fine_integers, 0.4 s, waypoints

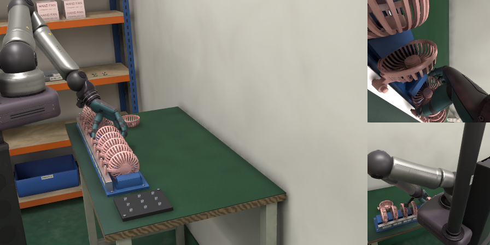R 301 -85 842, -41 -57 -71, 90 -35 -24, 88, tips 15 -4 125, 21 100 125, 4 99 125, -12 94 122, -28 94 107. Base. Camera -436 -1461 1408, 58 74 -32, 77 -63 -5
30056,-8451,84247,21658,16414,-10685,8772,1493,-362,12468,2098,9964,12536,404,9855,12526,-1240,9404,12191,-2774,9426,10735,0,0,0

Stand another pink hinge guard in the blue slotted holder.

30067,-8447,84255,21657,16417,-10687,9600,1486,-1096,12391,2107,10444,12457,388,10587,12525,-1242,10167,12195,-2777,10165,10364,25,9,1
